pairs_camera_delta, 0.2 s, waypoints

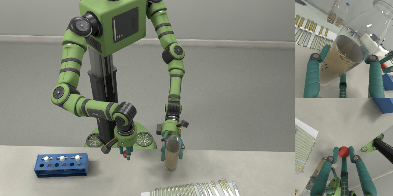R -80 216 1110, -2 71 70, -97 -19 17, 30. L 87 233 1131, -13 81 -58, -50 -55 -66, 80. Camera 1962, 2 -71 -70

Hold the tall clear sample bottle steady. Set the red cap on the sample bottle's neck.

R: position x=+36 y=-47 z=-34 rotation rx=+0.2 ry=-8.2 rz=-8.1 grip=-6 | L: position x=+0 y=+1 z=+1 rotation rx=+0.1 ry=-0.1 rz=+0.1 grip=-5
